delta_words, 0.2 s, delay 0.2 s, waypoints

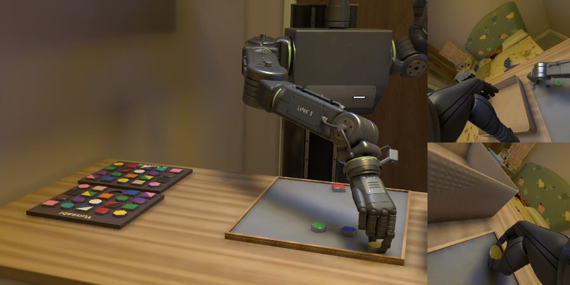R 291 392 920, 0 100 0, 19 0 -98, 14, tips 12 21 104, 13 59 105, 5 37 57, -8 34 51, -18 33 46. L 424 42 1145, 0 100 0, -5 0 100, 81, tips 13 10 103, 18 -89 104, 3 -90 105, -11 -90 102, -24 -88 86. Base. Camera 415, 0 23 97, 100 -1 0

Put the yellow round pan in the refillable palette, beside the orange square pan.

R left 3 up 14 away 1 close 14t500504499i501495499m500500500r500500500l500501500 L left 1 B500500500
